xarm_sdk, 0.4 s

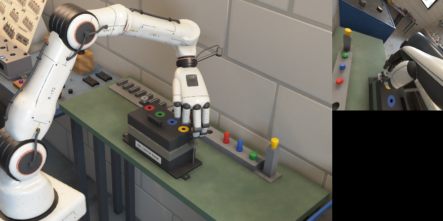R 553 -241 154, 0 1 -100, -71 -71 0, 32, tips 22 40 177, 33 93 178, 9 93 178, -14 57 94, -31 56 85. Base. Camera -577 -896 1059, 69 47 -54, 57 -82 2
arm.set_servo_cartesian([552.9, -241.1, 154.4, -179.8, 0.3, -45.0])
arm.set_gripper_position(197)
arm.move_thumb(22.1, 40.2, 176.7)
arm.move_index(33.3, 93.0, 177.9)
arm.move_middle(8.7, 93.2, 177.8)
arm.move_ring(-13.7, 56.6, 93.9)
arm.move_little(-30.6, 55.6, 84.9)
base.move(0.0, 0.0, 0.0)

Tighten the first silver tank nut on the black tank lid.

arm.set_servo_cartesian([551.2, -238.6, 154.6, -179.9, -0.2, -4.3])
arm.set_gripper_position(201)
arm.move_thumb(21.2, 39.6, 176.9)
arm.move_index(33.2, 92.9, 177.9)
arm.move_middle(8.7, 93.6, 177.8)
arm.move_ring(-13.7, 56.6, 94.0)
arm.move_little(-30.3, 55.5, 85.0)
base.move(0.0, -0.1, 0.0)
